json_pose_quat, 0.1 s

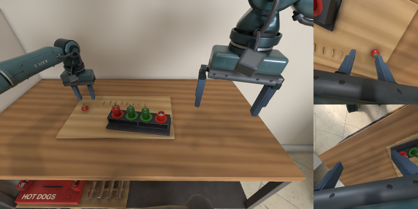R 387 -66 273, 0 0 -100, 0 100 0, 110. L 519 447 100, -1 -1 -100, -36 93 0, 45. Base. Camera 111 21 481, 74 19 -65, 25 -97 0
{"right": {"position": [0.387, -0.066, 0.273], "rotation": [0.000, 0.000, -1.000, 0.000], "gripper": 0.110}, "left": {"position": [0.519, 0.447, 0.100], "rotation": [0.007, 0.183, -0.983, 0.002], "gripper": 0.045}, "base": [0.000, 0.000, 0.000]}

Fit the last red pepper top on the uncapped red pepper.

{"left": {"position": [0.524, 0.483, 0.080], "rotation": [0.006, 0.183, -0.983, 0.000]}}
